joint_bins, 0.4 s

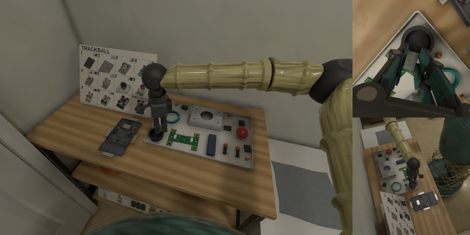R joints 99 8 86 108 97 84 -18, 546 217 875, 1 0 -100, 89 46 1, 21. Torso joints 524. Base. Camera 129 23 1375, 68 20 -70, 29 -96 0

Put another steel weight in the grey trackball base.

128 96 129 102 132 127 190 29 129 128 128 128
